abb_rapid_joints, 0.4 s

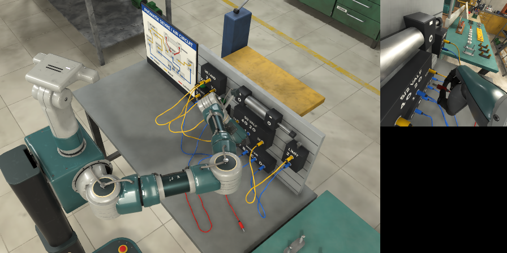R joints 91 27 -96 89 56 -104 157, 640 -123 201, 41 8 -91, 2 -100 -8, 0, tips 19 36 106, 19 56 108, 6 45 63, -10 43 55, -22 42 51. Torso joints 692. Base. Camera -71 -716 1277, 41 53 -74, 79 -61 0
MoveAbsJ [90.5,27.0,-96.0,88.6,55.9,-103.7,157.1], vmax, fine, tool0;
g_MoveTo 0.1;
Set_thumb [18.8,35.7,105.7];
Set_index [18.6,56.2,107.6];
Set_middle [6.4,45.5,62.7];
Set_ring [-10.2,43.3,55.3];
Set_little [-22.0,42.2,50.5];
Set_torso [692.4];
Set_base [0.0,0.0,0.0];

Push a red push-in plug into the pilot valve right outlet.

MoveAbsJ [90.1,25.9,-96.0,85.4,55.1,-102.1,155.4], vmax, fine, tool0;
g_MoveTo 0.0;
Set_thumb [19.7,42.6,102.8];
Set_index [20.6,48.1,102.6];
Set_middle [6.5,45.0,62.0];
Set_ring [-10.4,43.6,55.1];
Set_little [-21.6,42.2,50.5];
